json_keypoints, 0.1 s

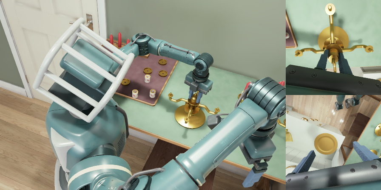R 372 -305 473, 0 0 -100, 0 100 0, 110. L 506 206 134, 0 1 -100, 63 -78 0, 29. Base. Camera 58 -603 1040, 17 68 -71, 98 -20 4
{"right": {"points": [371.9, -304.6, 592.6, 371.9, -369.5, 472.6, 371.9, -239.5, 472.7]}, "left": {"points": [505.4, 205.6, 254.4, 521.0, 187.4, 134.3, 490.4, 225.5, 134.5]}, "base": [0.0, 0.0, 0.000]}

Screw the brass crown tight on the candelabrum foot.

{"right": {"points": [371.7, -304.7, 592.7, 371.6, -369.7, 472.7, 371.6, -239.7, 472.7]}, "left": {"points": [505.0, 205.0, 255.6, 507.3, 196.7, 135.4, 503.6, 216.4, 135.7]}}
